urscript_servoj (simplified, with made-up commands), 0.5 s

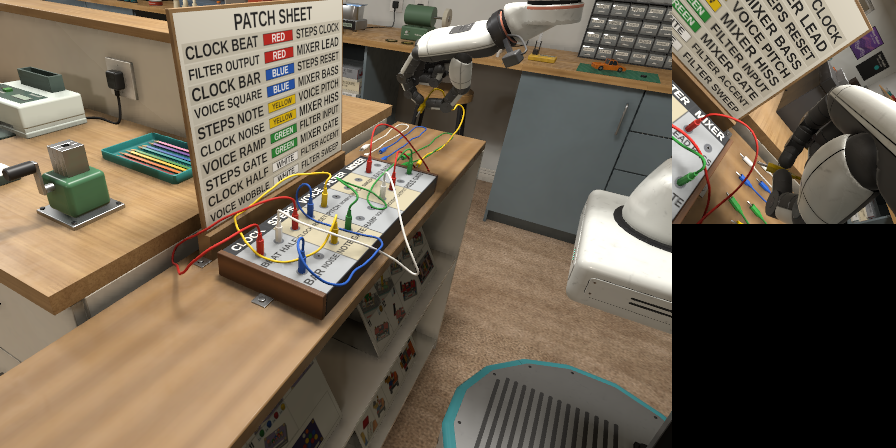R joints 6 -19 145 -93 4 73, 531 -61 168, 26 -26 -93, 96 10 24, 0, tips 25 53 155, 26 78 157, 10 64 90, -15 61 80, -31 60 73. Torso joints 459. Base. Camera 245 830 421, 40 -76 -51, -87 -50 6
servoj([0.1027, -0.3241, 2.5347, -1.6169, 0.0770, 1.2724])
rq_move(255)
set_thumb([0.025, 0.053, 0.155])
set_index([0.026, 0.078, 0.157])
set_middle([0.010, 0.064, 0.090])
set_ring([-0.015, 0.061, 0.080])
set_little([-0.031, 0.060, 0.073])
set_torso([0.459])
set_base([0.000, 0.000, 0.0000])

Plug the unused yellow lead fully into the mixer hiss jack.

servoj([-0.3357, -0.2857, 2.5361, -1.7863, 0.7051, 1.1567])
set_thumb([0.026, 0.062, 0.150])
set_index([0.028, 0.069, 0.152])
set_ring([-0.015, 0.062, 0.080])
set_little([-0.031, 0.059, 0.073])
